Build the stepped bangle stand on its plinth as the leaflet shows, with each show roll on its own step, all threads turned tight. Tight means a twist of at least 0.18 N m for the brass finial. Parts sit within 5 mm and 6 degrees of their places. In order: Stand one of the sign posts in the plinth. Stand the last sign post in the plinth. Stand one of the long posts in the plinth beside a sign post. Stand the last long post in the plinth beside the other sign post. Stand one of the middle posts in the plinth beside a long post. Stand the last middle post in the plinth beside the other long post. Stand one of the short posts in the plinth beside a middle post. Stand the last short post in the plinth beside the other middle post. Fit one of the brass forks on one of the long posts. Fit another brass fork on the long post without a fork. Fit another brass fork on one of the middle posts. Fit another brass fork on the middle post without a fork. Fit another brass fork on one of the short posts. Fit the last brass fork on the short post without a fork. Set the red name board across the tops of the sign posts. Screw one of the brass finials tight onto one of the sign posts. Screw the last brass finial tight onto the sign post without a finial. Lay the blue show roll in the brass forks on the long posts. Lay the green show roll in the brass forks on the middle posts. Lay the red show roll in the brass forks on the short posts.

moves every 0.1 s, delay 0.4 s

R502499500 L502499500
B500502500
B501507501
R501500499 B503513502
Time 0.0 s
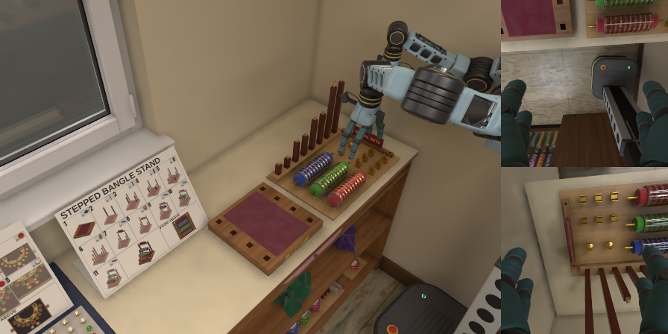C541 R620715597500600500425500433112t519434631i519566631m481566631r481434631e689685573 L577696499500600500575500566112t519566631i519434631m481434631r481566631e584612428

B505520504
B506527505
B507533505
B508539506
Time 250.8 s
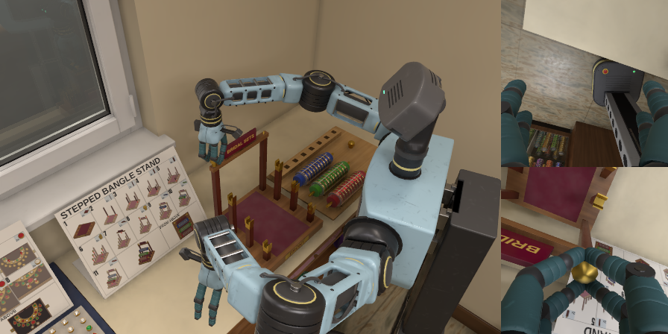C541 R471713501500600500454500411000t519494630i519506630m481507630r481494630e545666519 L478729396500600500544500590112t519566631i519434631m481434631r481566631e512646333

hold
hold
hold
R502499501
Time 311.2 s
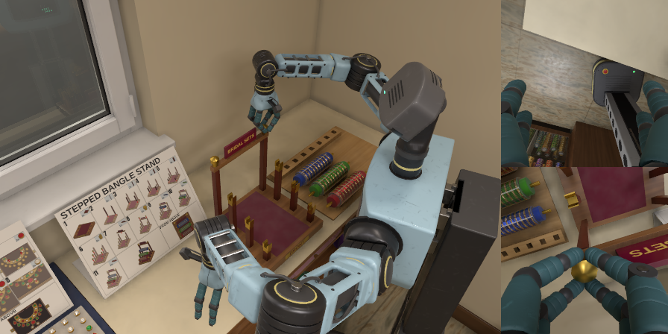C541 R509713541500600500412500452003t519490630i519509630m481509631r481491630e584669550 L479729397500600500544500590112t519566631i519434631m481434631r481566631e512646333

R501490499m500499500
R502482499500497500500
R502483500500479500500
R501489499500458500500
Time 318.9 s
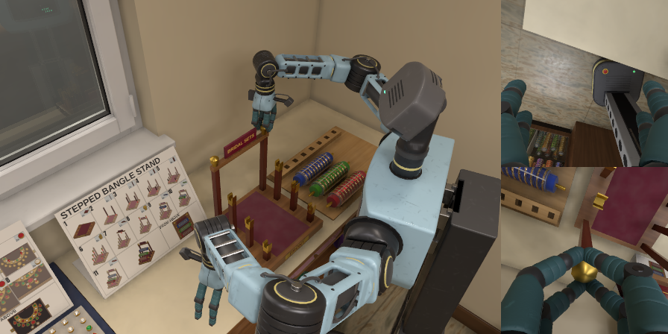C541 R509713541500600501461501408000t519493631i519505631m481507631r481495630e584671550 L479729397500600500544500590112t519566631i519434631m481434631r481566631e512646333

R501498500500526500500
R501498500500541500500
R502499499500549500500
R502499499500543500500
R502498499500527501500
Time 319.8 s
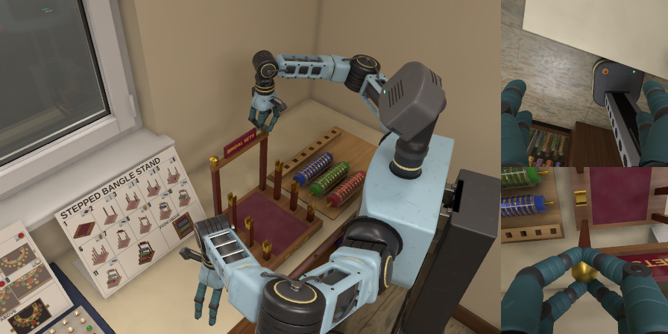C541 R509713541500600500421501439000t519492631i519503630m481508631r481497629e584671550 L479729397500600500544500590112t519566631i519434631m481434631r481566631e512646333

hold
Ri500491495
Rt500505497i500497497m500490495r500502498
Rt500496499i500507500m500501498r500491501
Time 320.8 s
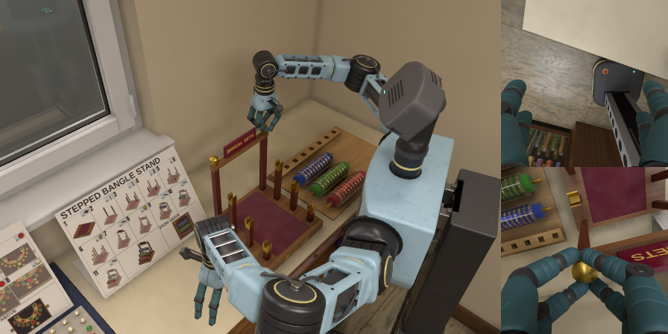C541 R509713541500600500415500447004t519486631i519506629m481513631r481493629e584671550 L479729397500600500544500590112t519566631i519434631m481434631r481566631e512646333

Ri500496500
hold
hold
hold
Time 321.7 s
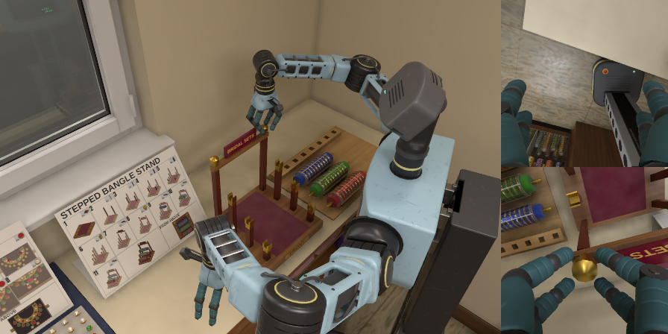C541 R509712541500600500415500448021t519482631i519519631m481518631r481481631e584671550 L479729397500600500544500590112t519566631i519434631m481434631r481566631e512646333

R502476499
R501487500
hold
R501499500
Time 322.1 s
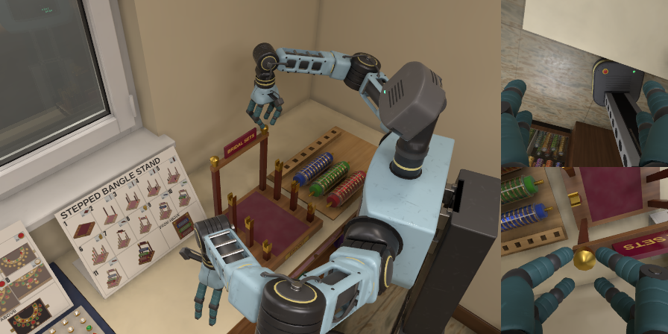C541 R509706541500600500415500448021t519482631i519519631m481518631r481481631e583669550 L479729397500600500544500590112t519566631i519434631m481434631r481566631e512646333

hold
hold
B499501495
B496504482
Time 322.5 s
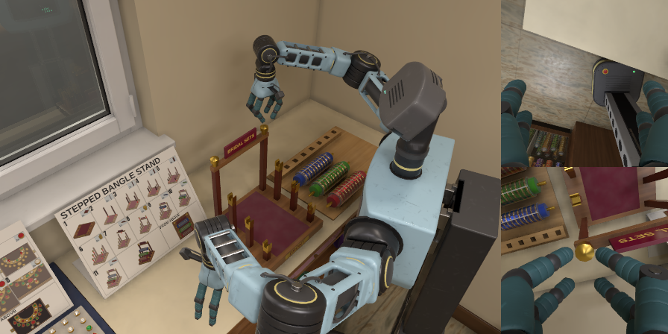C541 R509701541500600500415500448021t519482631i519519631m481518631r481481631e583667549 L479729397500600500544500590112t519566631i519434631m481434631r481566631e512646333

B492507464
B489510449
B487512441
B487513442
B489510451
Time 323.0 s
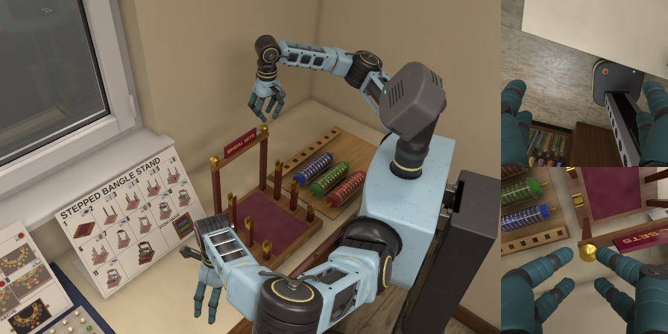C541 R512701542500600500413500450021t519482631i519519631m481518631r481481631e586667549 L478729398500600500546500589112t519566631i519434631m481434631r481566631e510646334

B493507466
B497503484
hold
hold
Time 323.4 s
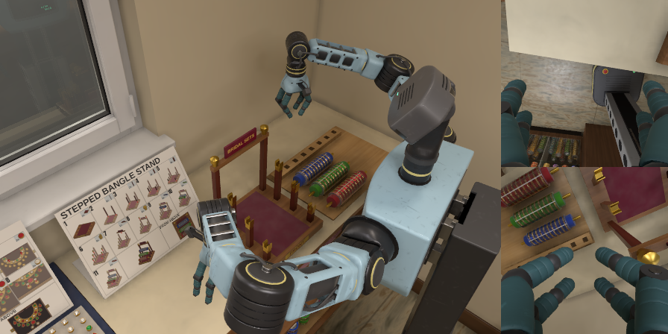C541 R535701547500600500406500465021t519482631i519519631m481518631r481481631e608667542 L479729411500600500559500580112t519566631i519434631m481434631r481566631e499646342

hold
hold
hold
hold
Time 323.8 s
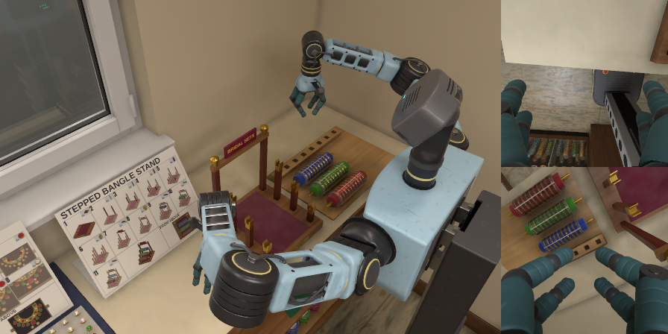C541 R543701548500600500404500471021t519482631i519519631m481518631r481481631e616667538 L478729416500600500564500577112t519566631i519434631m481434631r481566631e495646347

hold
hold
hold
hold
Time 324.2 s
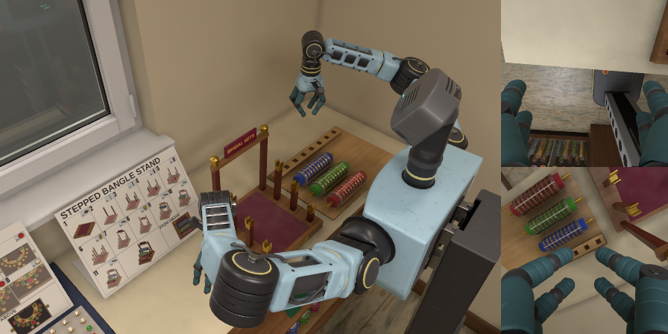C541 R543701548500600500404500470021t519482631i519519631m481518631r481481631e617667538 L479729416500600500564500577112t519566631i519434631m481434631r481566631e495646346

hold
R502503500500496500500t500488500i500512500m500512500r500488500
R503508502500492500500t500478500i500522500m500522500r500478500
R504513504500486500500
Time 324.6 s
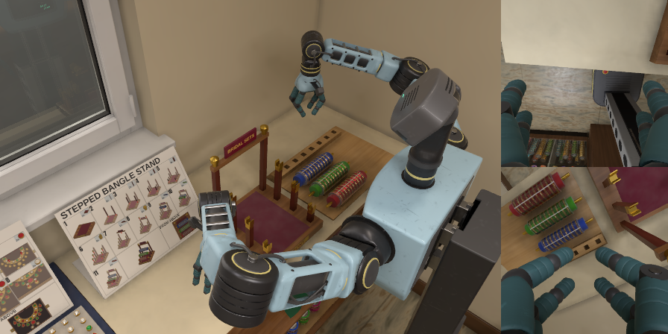C541 R543701548500600500404500470021t519482631i519519631m481518631r481481631e616667538 L478729416500600500564500577112t519566631i519434631m481434631r481566631e495646346

R505517505500482500500i500513500
R506519506500479500500
R506521506500477500500
R506521507500476500500
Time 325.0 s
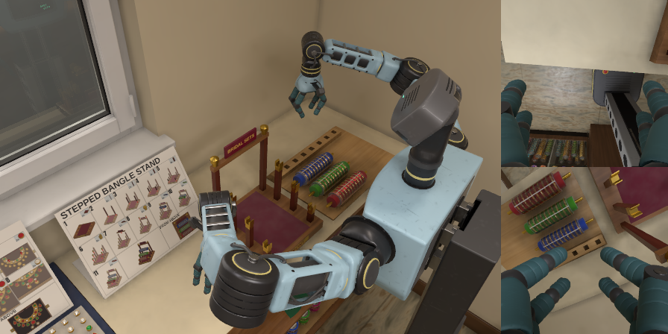C541 R543702548500600500406500467040t519471632i519527631m481527632r481472631e617667538 L478729416500600500564500577112t519566631i519434631m481434631r481566631e495646346

R507522507500476500500
R507522507500476500500
R507522506500476501500
R506522506500476501500
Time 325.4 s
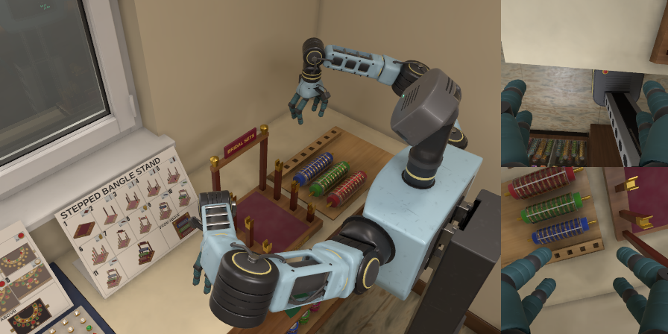C541 R545708550500600500416500446064t519460631i519540631m481540631r481460631e619670539 L478729416500600500564500577112t519566631i519434631m481434631r481566631e495646346

R506522506500476501500
R506522507501476500500
R507522507501476500500
R506522506501476500500
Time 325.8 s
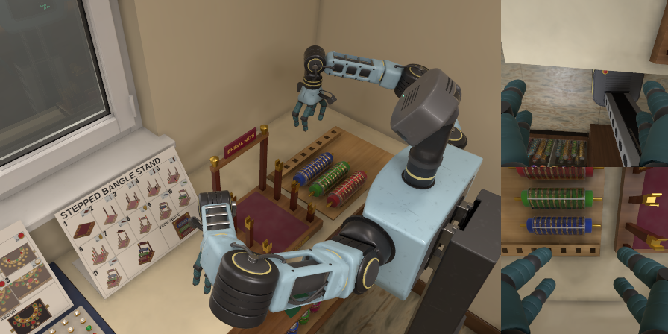C541 R547716553500600500434500425064t519460631i519540631m481540631r481460631e621673539 L478729416500600500564500577112t519566631i519434631m481434631r481566631e495646346

R506522506500476500500
R506522507500476500500
R507522507500476500500
R507522507500476500500
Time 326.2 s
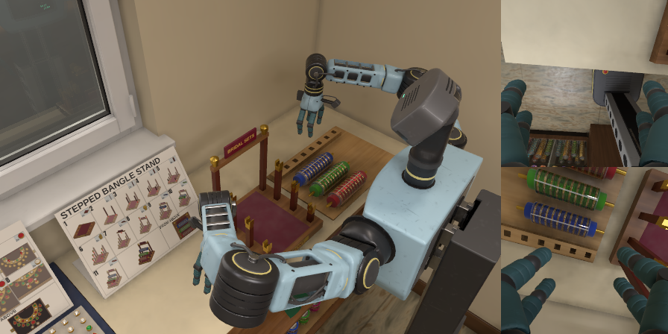C541 R549724555500600500458500409064t519460631i519540631m481540631r481460631e624676539 L478729416500600500564500577112t519566631i519434631m481434631r481566631e495646346

R507522506500476500500
R506522506501476500500
R506522506501476501500
R506522507500477501500
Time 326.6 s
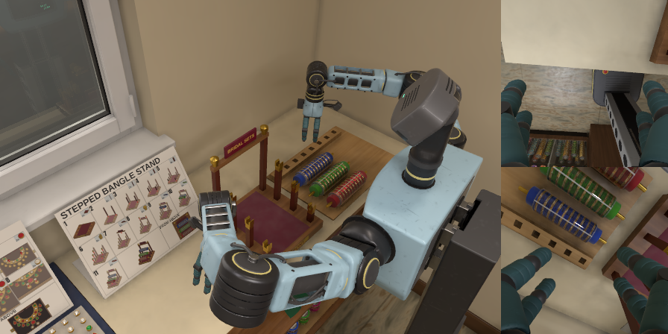C541 R550731558500600500485500401064t519460631i519540631m481540631r481460631e625678539 L478729416500600500564500577112t519566631i519434631m481434631r481566631e495646346

R506522507500477500500e500502500
R506522507500476500500e499502500
R506521506501476500500e499503500
R507521506501476500500e499506500
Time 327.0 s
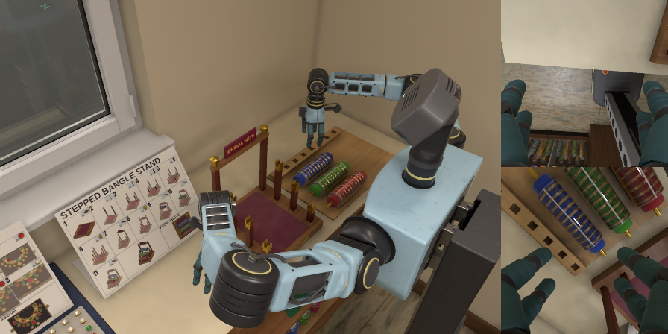C541 R552739560500600500513500401064t519460631i519540631m481540631r481460631e626681539 L478729416500600500564500577112t519566631i519434631m481434631r481566631e495646346

R507522507500476501500
R507525507500477500500
R507527508500479500500
R507531507501483500500
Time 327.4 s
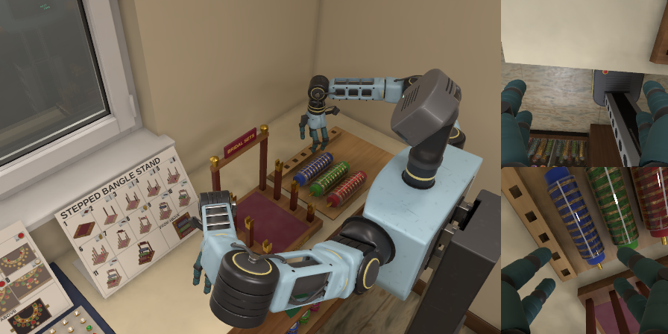C541 R554747563500600500540500409064t519460631i519540631m481540631r481460631e626682539 L478729416500600500564500577112t519566631i519434631m481434631r481566631e495646346

R507533507501488501500
R506530505501493501500
R505524504
R504514502
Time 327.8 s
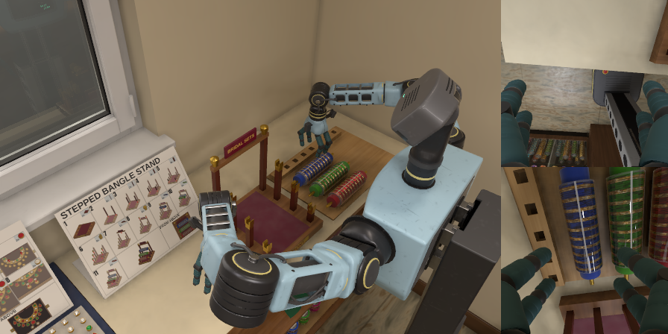C541 R556755565500600499563499423064t519460631i519540631m481540631r481460631e626684539 L478729416500600500564500577112t519566631i519434631m481434631r481566631e495646346

R503507501500500500500
hold
hold
hold
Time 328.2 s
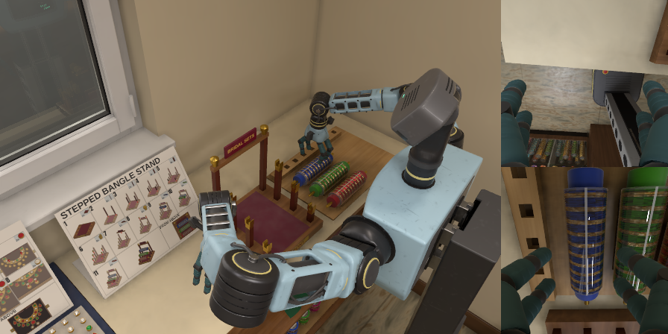C541 R558766568500600500572500430064t519460631i519540631m481540631r481460631e625688538 L478729416500600500564500577112t519566631i519434631m481434631r481566631e495646346

R500509499
R501519499
R501530499
R501533499
R501530499501499500500
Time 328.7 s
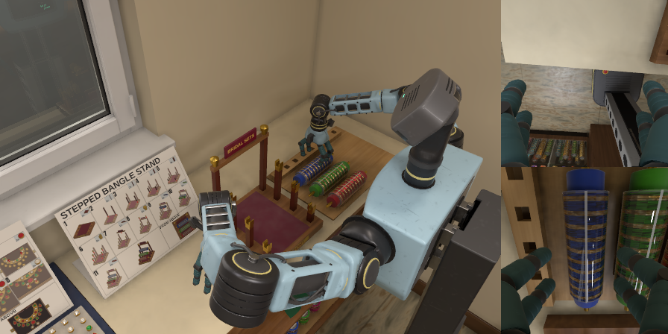C541 R558767568500600500572500430064t519460631i519540631m481540631r481460631e625689538 L478729416500600500564500577112t519566631i519434631m481434631r481566631e495646346

R501523499
R501514499
hold
hold
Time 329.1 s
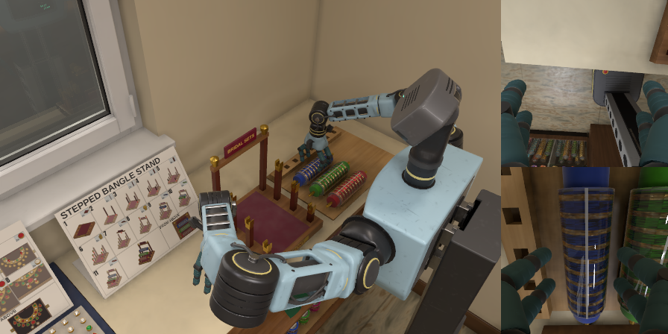C541 R558776568500600499572500430064t519460631i519540631m481540631r481460631e623692538 L478729416500600500564500577112t519566631i519434631m481434631r481566631e495646346

hold
hold
Rt500505500i500495500m500495500r500505500
hold
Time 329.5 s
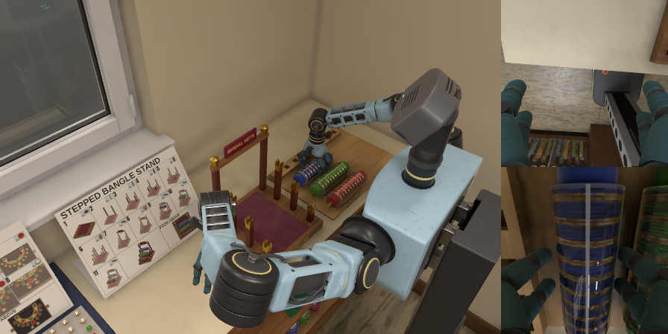C541 R558782568500600500572500431064t519460631i519540631m481540631r481460631e621694537 L478729416500600500564500577112t519566631i519434631m481434631r481566631e495646346

Rt500505500i500495500r500505500
Rt500505500i500501500m500501500r500505500
Rt500501500r500505500
Rt500503499i500494499m500494499r500505499
Rt500512497i500477496m500478496r500518496
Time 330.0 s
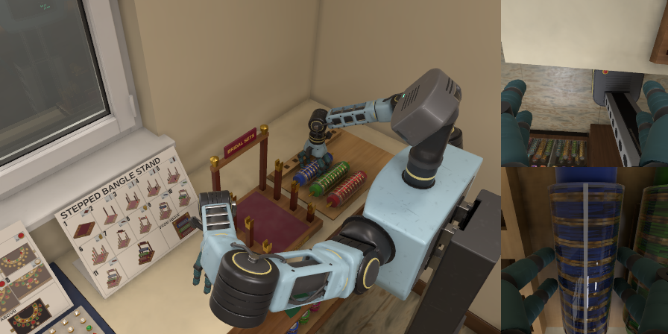C541 R559782568500600500572500431058t519464631i519538631m481538631r481463631e621695537 L478729416500600500564500577112t519566631i519434631m481434631r481566631e495646346

Rt500521495i500466492m500466491r500531491
R501496499t500523494i500463489m500463489r500535488
R501489499
R500479499
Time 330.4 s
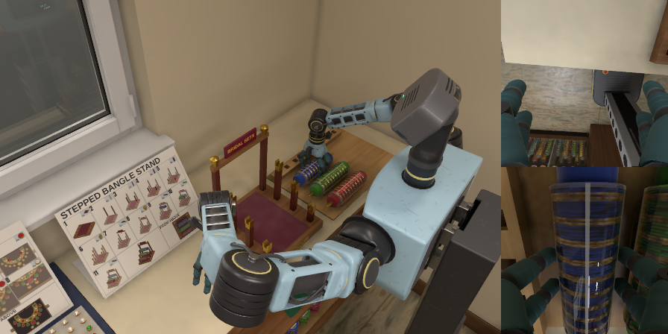C541 R558782568500600500572500431056t519466631i519538631m481538631r481466631e621695537 L478729416500600500564500577112t519566631i519434631m481434631r481566631e495646346

R500469499
R501459499
R501451499
R501443500
R500436500
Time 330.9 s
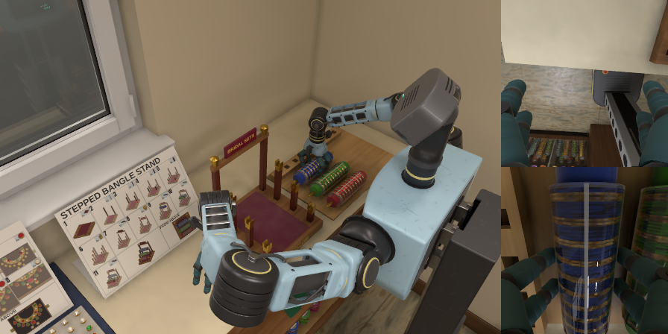C541 R558780568500600500572500431053t519467630i519536631m481536631r481467631e622693538 L478729416500600500564500577112t519566631i519434631m481434631r481566631e495646346

R501431499
R501428499e504477502
R499428496e500477502
R495429491e495478501
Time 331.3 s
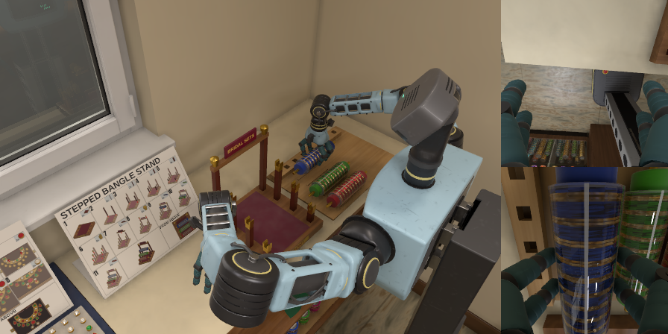C541 R558765568500600501572501431053t519467630i519536631m481536631r481467631e626688538 L478729416500600500564500577112t519566631i519434631m481434631r481566631e495646346

R487436481e490482501
R477447468e482485501
R468463457499500500500e475489501
R462478448e470491500
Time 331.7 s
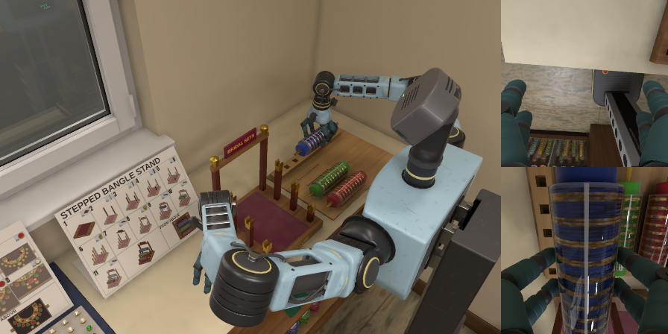C541 R558742568500600501572501431053t519467630i519536631m481536631r481467631e630681539 L478729416500600500564500577112t519566631i519434631m481434631r481566631e495646346

R459490444500501501500
R458498443502501502500
R457504443504500505500
R456508444507500508500
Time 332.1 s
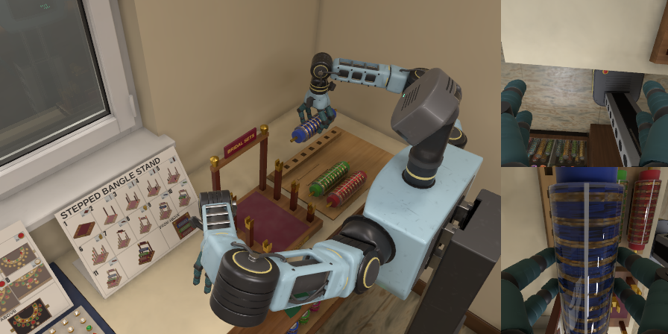C541 R552724560500600501572501431053t519467630i519536631m481536631r481467631e626675539 L479729416500600500564500577112t519566631i519434631m481434631r481566631e495646346

R455510445509500511500
R455512446510500512500
R455512448510500513500
R457512450510500512500
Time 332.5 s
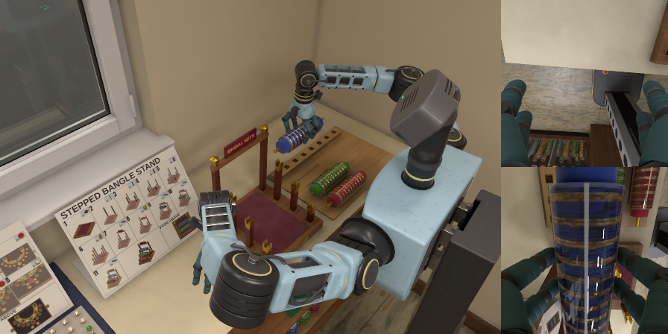C541 R537722542498600503572504430053t519467630i519536631m481536631r481467631e615674539 L478729416500600500564500577112t519566631i519434631m481434631r481566631e495646346

R460511454509499511500
R465509460507499508500
R472506469504499506500
R479504477
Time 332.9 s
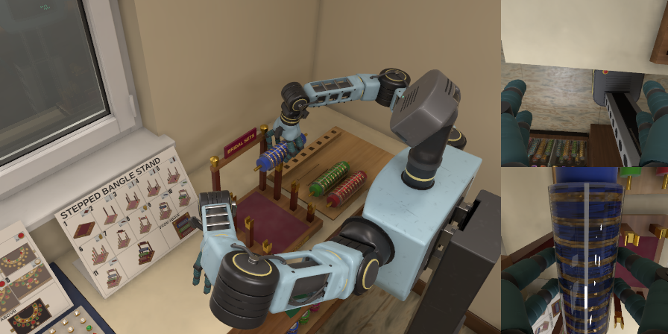C541 R521726524486598515570520431053t519467630i519536631m481536631r481467631e603675537 L478729416500600500564500577112t519566631i519434631m481434631r481566631e495646346

R487503485
R494501492
hold
hold
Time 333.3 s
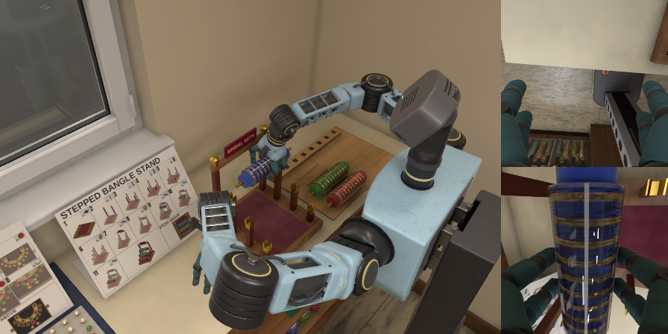C541 R508730511477595523568533434053t519467630i519536631m481536631r481467631e590676532 L478729415500600500564500577112t519566631i519434631m481434631r481566631e496646346

hold
hold
hold
hold
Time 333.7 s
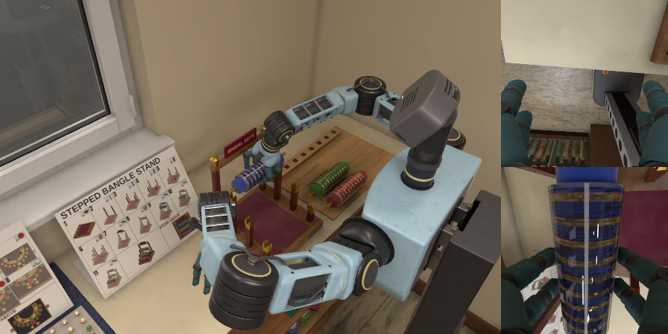C541 R504731507476594524568534435053t519467630i519536631m481536631r481467631e586677529 L478729416500600500564500577112t519566631i519434631m481434631r481566631e496646346

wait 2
R501502503
R500507505
R499512506
R499514504
R499515502
R501515501
R501515500
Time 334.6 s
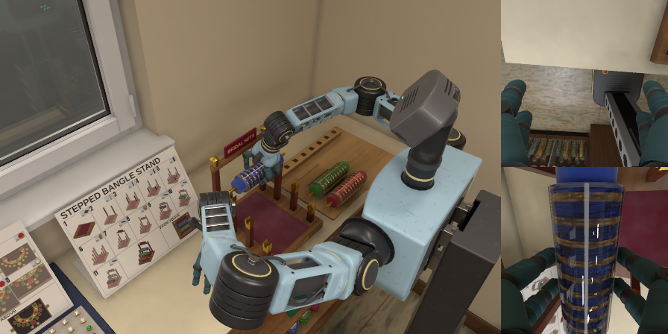C541 R504732508476594523568534435053t519467630i519536631m481536631r481467631e586678529 L478729415500600500564500577112t519566631i519434631m481434631r481566631e496646346

R502512500
R502508500
hold
hold
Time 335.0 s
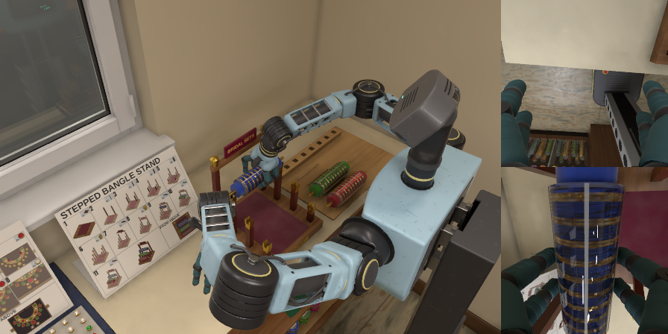C541 R503738509476594523568534435053t519467630i519536631m481536631r481467631e586680529 L478729416500600500564500577112t519566631i519434631m481434631r481566631e496646346

hold
hold
R502499500t500511498i500481497m500481497r500518496
Rt500499500i500499500m500501500r500501500
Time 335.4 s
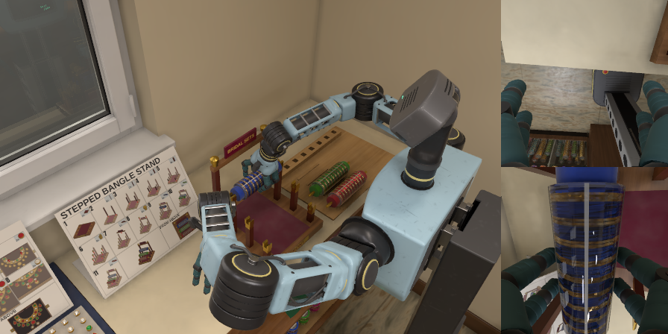C541 R503741509476594523568534435053t519467630i519536631m481536631r481467631e586682529 L478729416500600500564500577112t519566631i519434631m481434631r481566631e496646346

Rt500498500i500502500m500502500r500498500
Rt500496500i500504500m500504500r500496500
Rt500492500i500506500m500506500r500492500
Ri500506500r500492500
Ri500502500m500502500r500495500
R501500500i500499500m500499500
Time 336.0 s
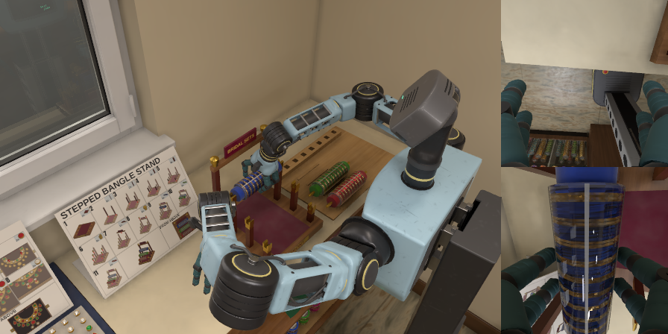C541 R503741509475594523568534435057t519465630i519539631m481539631r481465631e586682529 L478729415500600500564500577112t519566631i519434631m481434631r481566631e496646346

R503494498
R506483496t500500501m500499500
R510469494499500499500e503485503
R514458493498500498500e505479503
